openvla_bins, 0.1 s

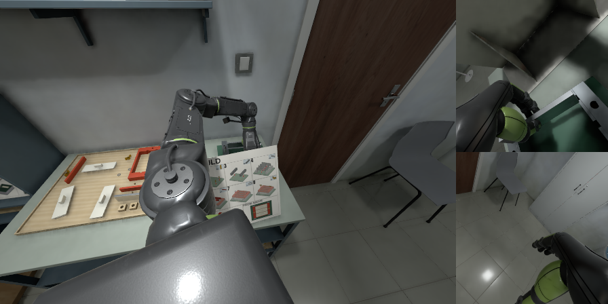R 438 369 -68, 0 73 69, 91 -29 30, 96, tips 15 -12 123, 21 106 124, 4 106 125, -13 107 122, -28 104 102. L 92 14 771, 2 58 82, -13 -81 57, 5, tips 15 -37 124, 23 -57 126, 6 -57 125, -10 -43 56, -22 -42 51. Base. Head 66 43. Camera 1433, 0 -73 -68

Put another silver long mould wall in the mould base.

128 128 128 128 128 128 255 128 128 128 128 128 128 128 128 128 128 128 128 128 128 128 127 129 129 128 126 129 0 128 128 128 128 128 128 128 128 128 128 128 128 128 128 128 128 128 128 128 128
